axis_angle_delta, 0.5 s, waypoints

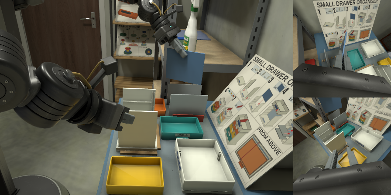R 656 -212 1063, 33 74 -59, 91 -40 0, 30. L 789 170 1117, 70 -20 -69, -33 -94 -6, 3. Base. Camera 765 -617 1332, -12 88 -46, 99 16 4

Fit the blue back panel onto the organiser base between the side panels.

right position: 0.0 0.0 0.0
left position: -4.5 -10.4 4.4; rotation: -0.02 0.08 -1.00 35.9; gripper: 0.0
base: 0.0 0.0 0.0
